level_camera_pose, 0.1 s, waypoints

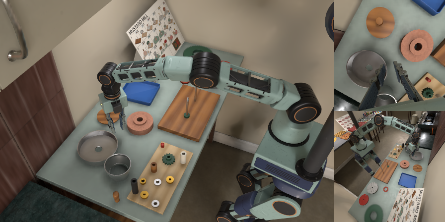R -206 982 868, -1 100 0, 88 1 47, 30. Base. Camera 1070, 0 72 70, 100 0 0
R449746467499600500588501547030 B500500500

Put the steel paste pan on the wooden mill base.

R445748462499600500588501547030 B500499500
